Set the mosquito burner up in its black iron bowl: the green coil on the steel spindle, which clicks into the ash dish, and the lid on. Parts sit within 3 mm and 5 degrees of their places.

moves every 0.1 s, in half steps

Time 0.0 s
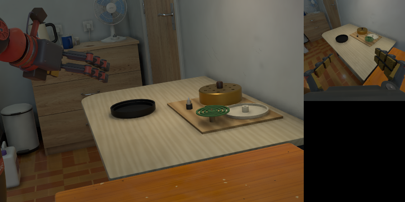C514 R456534484539545580590500456132e404403441

R497498501500500500460
R504498506500500500460
R514502513500500500460
R536508527
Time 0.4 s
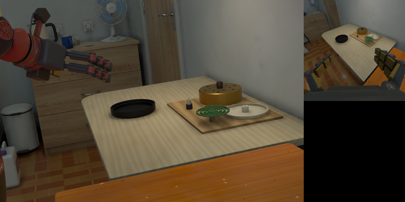C514 R458534485539545580590500456130e405403442

R559514544497500501500
R577520558495500502460
R589522566490500502460
R592524569488500503460
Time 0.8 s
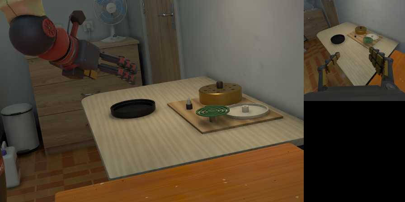C514 R474539497537549579590500457098e415407450

R592522569488500503460
R592524569489500504460
R592524569489500504460
R595524568488500503461
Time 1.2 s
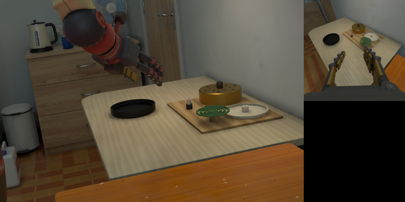C514 R493545511534556575591500458061e424411461

R595522568488500503500
R595522568488500503500
R595522568488500503500
R595524568488500503500
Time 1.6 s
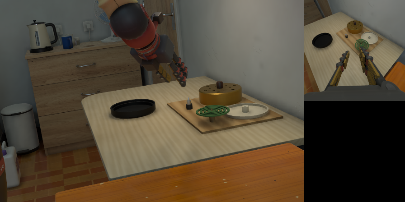C514 R513550525532564570591500459036e434417471

R595522568488500503500
R595524568489500504500
R595522566489500504500
R595522566488500503500
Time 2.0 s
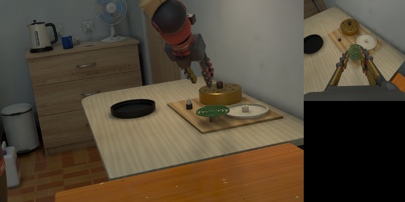C514 R532556540528570565592500460036e444426481

R595520566488500503500
R595524568488500503500
R594528565489500504500
R591534562490500502500
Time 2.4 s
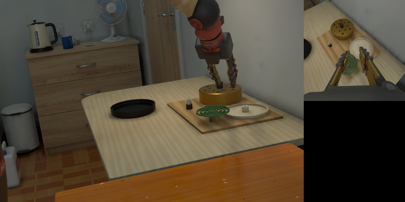C514 R551562554524577560592501461036e455439491

R586542558493500501500
R569550548494500499500
R548552534
R527544518
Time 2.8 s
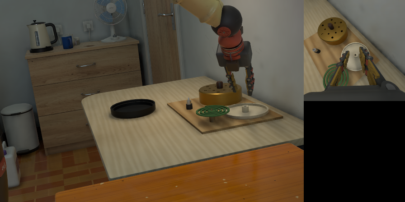C514 R563571563523579556593500462036e462459498

R513530506
R503514497
R498504495
hold
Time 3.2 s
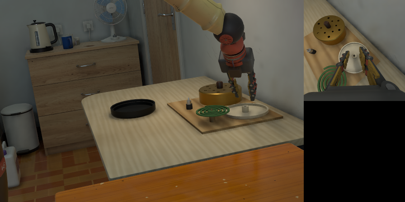C514 R565576564524579557592500462036e464464498

hold
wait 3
R497494497
R495492496
R495492496
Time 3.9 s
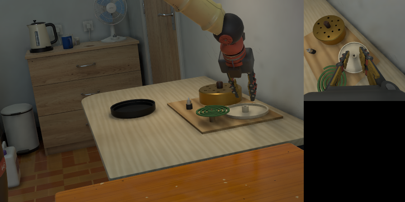C514 R565576564524579557592499461036e463464498

hold
hold
hold
R497506501
R497518503
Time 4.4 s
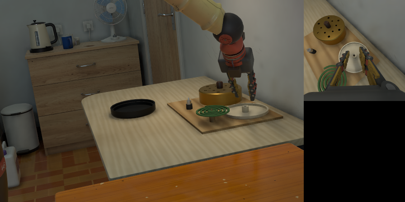C514 R565576563524579557592499461036e463464498

R494534504
R495538502
R496534500
R498518499
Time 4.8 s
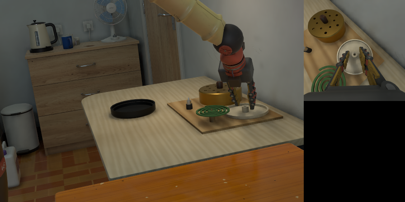C514 R565584564524579557592500462036e464470499

R496506498
hold
hold
R496494498500500500465
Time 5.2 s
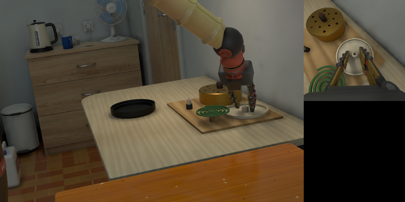C514 R565585564524579557592499461036e465471499

hold
hold
hold
hold
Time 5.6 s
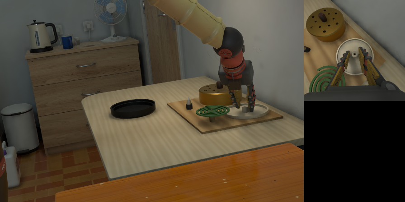C514 R565585565524579557592500461031e465471499

hold
hold
hold
hold
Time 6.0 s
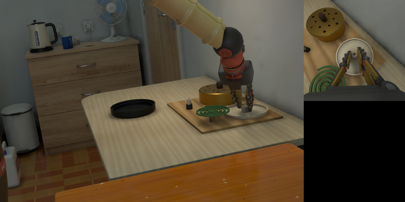C514 R565585565524579557592500461021e465471499

hold
hold
hold
R503486503
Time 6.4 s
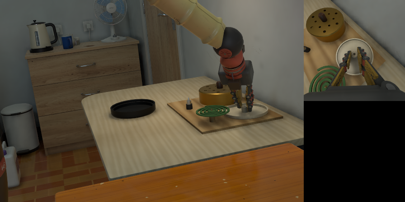C514 R565585565524579557592500461021e465471499

R508470508
R504440511
R487416510
R453416518
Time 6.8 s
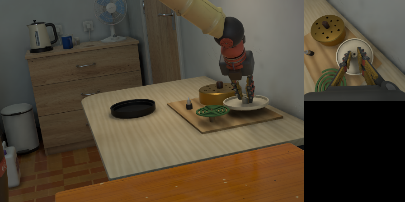C514 R566576567524579557592499461021e463465500

R416438531
R394470543499498502500
R388488545499496502500
R387498544
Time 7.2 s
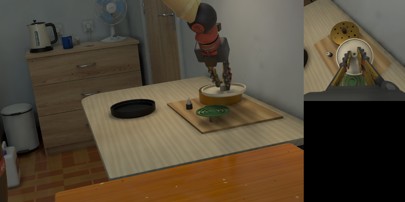C514 R550568573524579556592499461021e454447505

R385498543502496501500
R385494543
R385496543499496502500
R387496544499496502500
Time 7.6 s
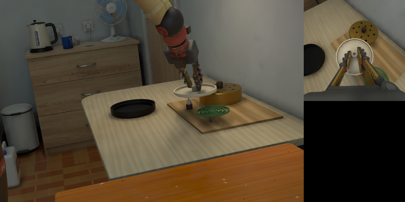C514 R525568583523579557593499463021e444437510

R386496546
R387496544
R385496543500496500500
R385496543
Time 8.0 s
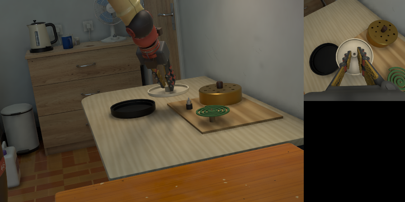C514 R502568593522579557594499465021e432432516

R387498544e450490535
R388500545501496503500
R393506540
R414520532
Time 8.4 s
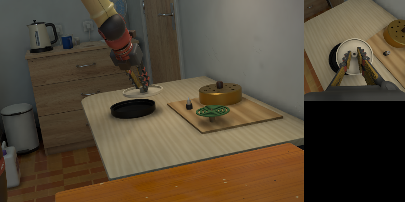C514 R480569602521579558594500467021e421429521

R436536522
R465540511
R483532503
R495516498
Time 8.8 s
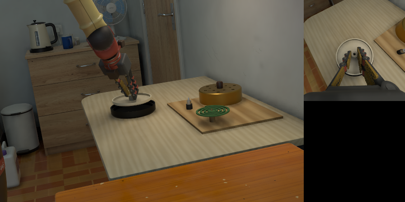C514 R472577606520579558594500467021e417435524

R495508496
R499500497501500498500
hold
hold
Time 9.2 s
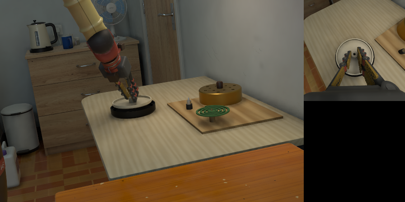C514 R472579606520579558594500467021e417437525

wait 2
R498500499
R498506499
R498514499
R498518499
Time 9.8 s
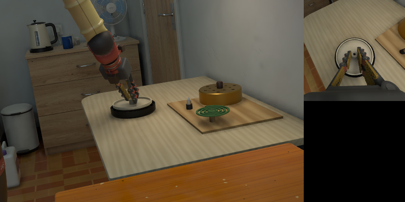C514 R472581606520579558595500467021e417438525

R499518497
R499516497
R497514497
R497508497
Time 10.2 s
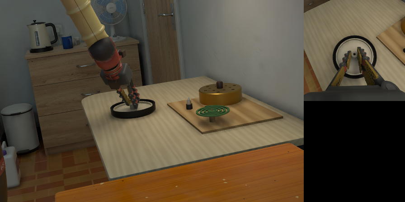C514 R472585606520579558594500467021e418442526

R498502499
R497498497
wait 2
R497498497500500500515
R497498497500500500513
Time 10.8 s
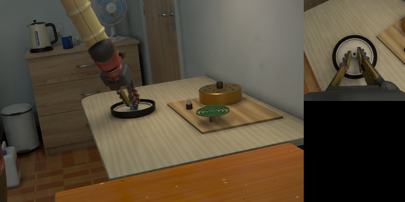C514 R472586606520579558594500467021e418443526

hold
hold
hold
R498496499
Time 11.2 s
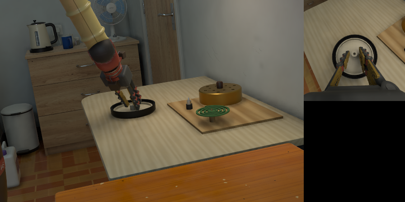C514 R472586606520579558594500467034e418443526

hold
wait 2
R499482497
R499468497500500500497
R506440496
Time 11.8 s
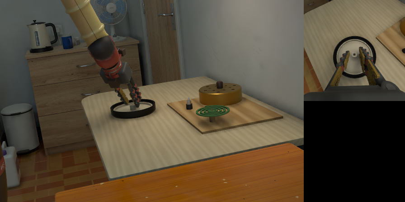C514 R472582606520579558594500467034e418441525

R518424493500502500500
R553424484497508501497
R584444474495514502497
R609466467494516504500
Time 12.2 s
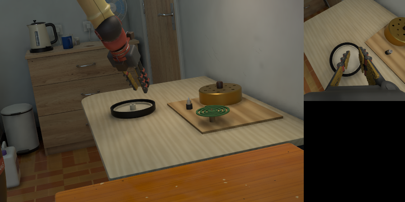C514 R484570602524580555592500461031e420430523

R615482463494518504500
R617492462495520502500
R613496462495520502500
R605502465496516500500
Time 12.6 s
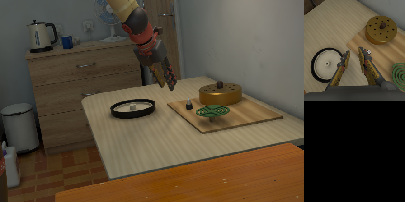C514 R507569595528583549586501450031e433430522

R593510469496514500500
R570518476
R547520483
R522516490
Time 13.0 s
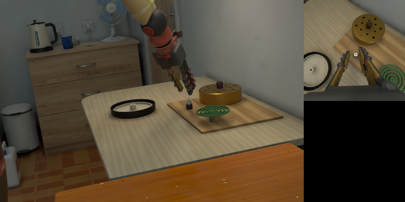C514 R521573591529584546584500446031e441436521

R509508495
hold
hold
hold
hold
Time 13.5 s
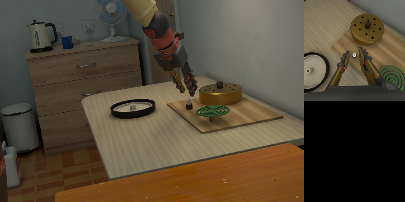C514 R522574591530584546584500446031e442438521

hold
hold
R496506498
R496516498
R495530498
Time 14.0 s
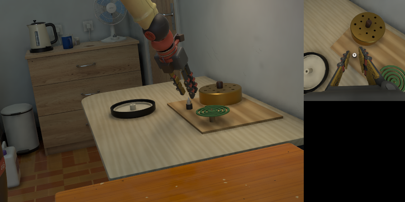C514 R522577591530584546584500446031e443439521

R496534498
R496528498
R496518498
R497506497
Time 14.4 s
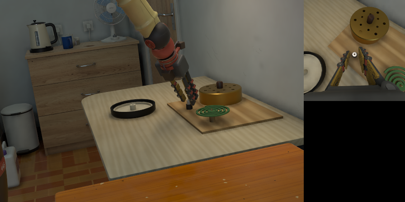C514 R522582592530584546584500446031e444444522

hold
hold
R496496498500500500469
hold
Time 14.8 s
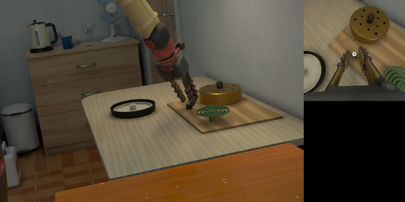C514 R522583592530584546584500446031e444445522

hold
hold
hold
hold
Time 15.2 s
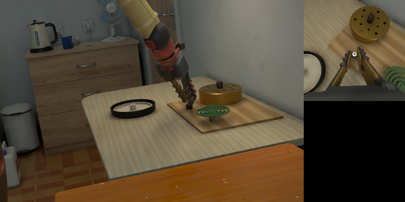C514 R522583592530584546584500446016e444445522

hold
hold
hold
hold
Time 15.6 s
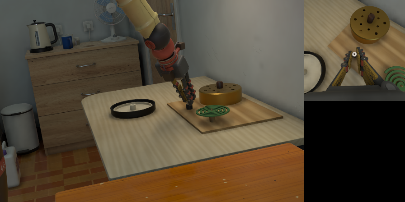C514 R522583592530584546584500446015e444445522

hold
hold
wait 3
R495496496
hold
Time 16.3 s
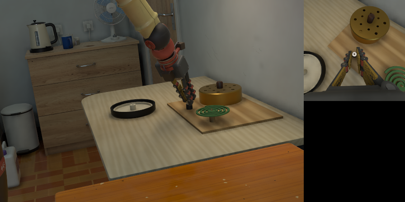C514 R522583592530584546584500446014e444445522

hold
R495488496
R495478496
R493462497
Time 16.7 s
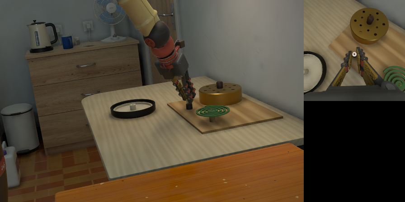C514 R522581591530584546584500446014e444443522

R485452500
R456450511500496500500
R426454520500490500500
R398470527500484500500
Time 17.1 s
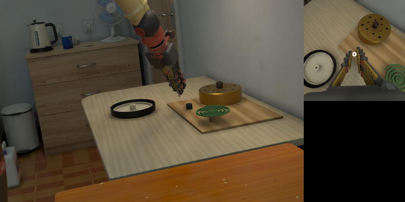C514 R512572594528584547586499449014e438435522

R391480528502482501500
R388492531502482501500
R390498530502482501500
R391502528500482500500
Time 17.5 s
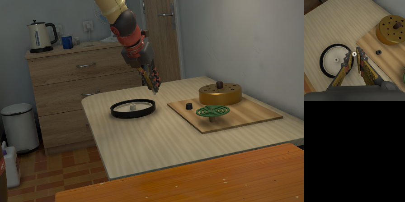C514 R490571601523583550592499460014e428429525

R396508526499482502500
R411512524499488502500
R431516518
R454518510502498501500
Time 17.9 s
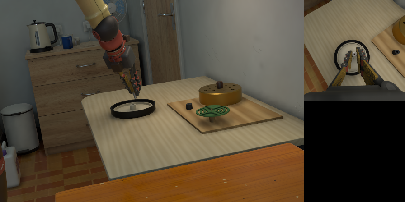C514 R474574606519584551594500466014e420429528

R474516504
R487512499
R495506498
R496500498
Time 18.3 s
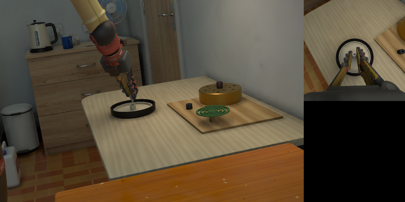C514 R472577607518583552594500467014e419432528

hold
hold
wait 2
R497502497
R497508497
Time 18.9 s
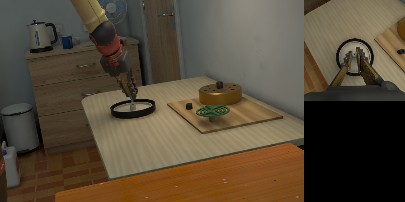C514 R472577607518583552594500467014e419432528

R495512496
R497510497
R497510497
R497512497
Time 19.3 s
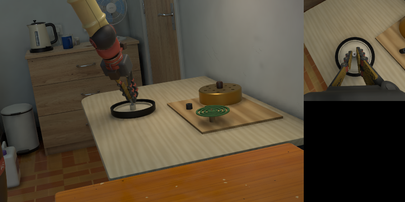C514 R472580606518583552594500467014e419435529

R497514497
R499512497
R497510497
R497508497
